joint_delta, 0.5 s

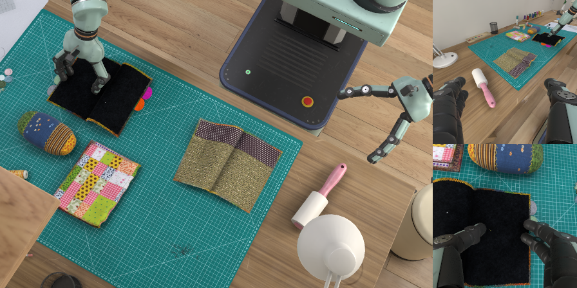R joints 8 44 -22 94 9 16 48, 692 -468 30, 39 -6 -92, 1 -100 6, 74, tips 0 -50 177, 15 47 178, -15 45 178. L joints 22 11 -13 139 74 47 -80, 505 281 196, 63 -53 -56, -65 -76 0, 152, tips 0 92 176, 15 -90 178, -15 -90 178. Torso joints 463. Camera 1104 143 1377, -30 -12 -95, -48 88 4

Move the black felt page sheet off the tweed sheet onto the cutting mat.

R588498540453486536435501t500502500i500500500m500504500 L499500501500501498501500t500500500i500501500m500500500
